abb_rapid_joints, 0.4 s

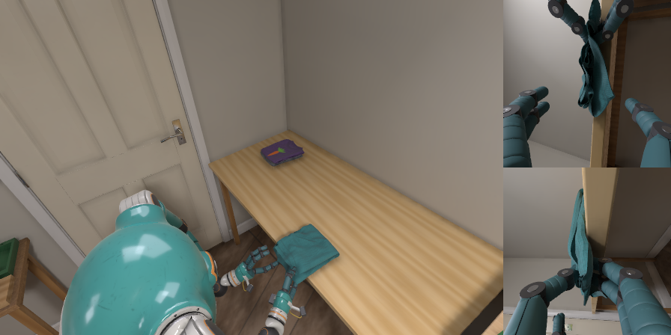R joints 44 48 -79 111 -81 -56 -64, 439 -47 760, 85 53 7, 8 1 -100, 0, tips 0 -14 144, 12 4 145, -12 3 144. L joints 35 34 -77 99 -97 -76 113, 406 60 755, 92 -23 31, 31 -1 -95, 106, tips 0 62 145, 12 -61 147, -12 -61 147. Torso joints 407. Base. Camera 113 -489 1654, 36 72 -59, 85 -52 -12
T_ROB_R: MoveAbsJ [44.2,48.1,-78.8,111.4,-81.0,-56.1,-64.3], vmax, fine, tool0;
T_ROB_R: g_MoveTo 0.0;
T_ROB_R: Set_thumb [0.0,-13.5,143.7];
T_ROB_R: Set_index [11.5,4.1,144.6];
T_ROB_R: Set_middle [-11.5,2.9,144.4];
T_ROB_L: MoveAbsJ [34.5,33.9,-76.7,99.1,-97.5,-76.5,112.8], vmax, fine, tool0;
T_ROB_L: g_MoveTo 106.2;
T_ROB_L: Set_thumb [0.0,62.3,145.3];
T_ROB_L: Set_index [11.5,-60.9,146.9];
T_ROB_L: Set_middle [-11.5,-61.1,146.8];
Set_torso [407.0];
Set_base [0.0,0.0,0.0];

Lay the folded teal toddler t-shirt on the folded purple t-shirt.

T_ROB_R: MoveAbsJ [44.2,48.1,-78.8,111.3,-81.1,-56.1,-64.2], vmax, fine, tool0;
T_ROB_R: Set_thumb [0.0,8.2,132.6];
T_ROB_R: Set_index [11.5,-11.4,136.9];
T_ROB_R: Set_middle [-11.5,-11.6,136.6];
T_ROB_L: MoveAbsJ [37.1,33.2,-76.2,97.0,-95.2,-75.6,113.6], vmax, fine, tool0;
T_ROB_L: g_MoveTo 106.9;
T_ROB_L: Set_index [11.5,-60.5,146.8];
T_ROB_L: Set_middle [-11.5,-61.4,146.7];
Set_base [0.1,0.0,0.0];
